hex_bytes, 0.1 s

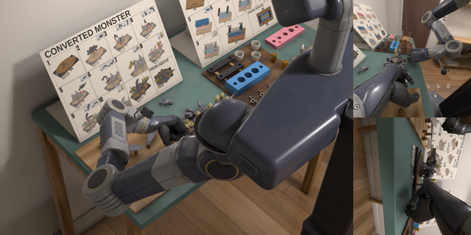R 223 1331 1205, 33 63 71, -91 0 42, 6, tips 15 31 125, 16 60 125, 6 43 71, -10 40 64, -21 40 57. L 37 1266 1063, 58 70 -41, -57 0 -82, 13, tips 15 -27 125, 15 -67 126, 7 -44 74, -10 -40 66, -21 -39 60. Base. Camera 1345, 1 73 68, 100 -1 0

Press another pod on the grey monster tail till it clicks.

800800800800800800DD58007F08007FE81A80080180380F80180080E7FC7FF80E800800800800800800DBB800800800800800800800800800800800800800800800800800800
